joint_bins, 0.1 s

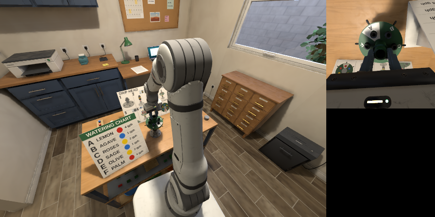R joints 1 16 118 0 46 167, 497 -6 199, 0 0 -100, -21 98 0, 30. Torso joints 506. Base. Camera 1 120 743, 68 -27 -68, -36 -93 0

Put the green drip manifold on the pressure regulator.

128 128 129 128 127 117 105 128 128 128 128
